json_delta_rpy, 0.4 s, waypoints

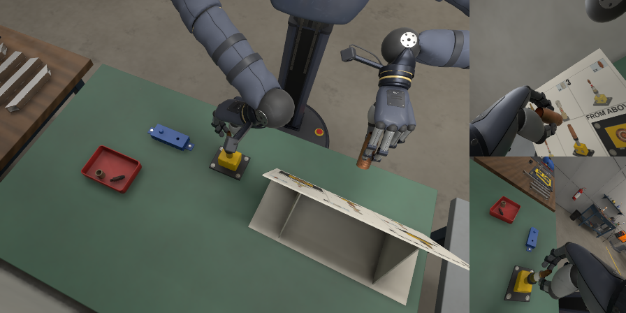R 535 -94 162, 0 0 -100, -39 -92 0, 21, tips 16 29 124, 24 65 125, 7 65 126, -10 41 64, -22 40 58. L 520 219 243, 47 6 -88, -87 -12 -47, 20, tips 14 -27 124, 24 -63 125, 6 -62 125, -10 -43 56, -22 -42 51. Camera 909 49 830, -43 -15 -89, -33 94 0

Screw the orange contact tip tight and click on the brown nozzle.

{"right": {"position": {"x": -0.7, "y": -1.8, "z": 13.0}, "rotation": {"roll": 0.0, "pitch": 0.0, "yaw": 1.0}, "thumb": {"thumb_x": 0.0, "thumb_y": 0.1, "thumb_z": 0.0}, "index": {"index_x": -0.5, "index_y": 0.3, "index_z": -0.1}, "middle": {"middle_x": 0.0, "middle_y": 0.5, "middle_z": -0.1}, "ring": {"ring_x": 0.0, "ring_y": -0.2, "ring_z": 1.4}, "little": {"little_x": 0.5, "little_y": 0.1, "little_z": 1.3}}, "left": {"position": {"x": -0.5, "y": -0.3, "z": 0.7}, "grip": 0.05, "thumb": {"thumb_x": 4.0, "thumb_y": -23.0, "thumb_z": -7.5}, "index": {"index_x": -3.0, "index_y": 13.5, "index_z": -5.0}, "middle": {"middle_x": 0.0, "middle_y": 9.0, "middle_z": -4.0}, "ring": {"ring_x": -0.5, "ring_y": 0.4, "ring_z": 0.1}, "little": {"little_x": 0.6, "little_y": 0.8, "little_z": 0.8}}}
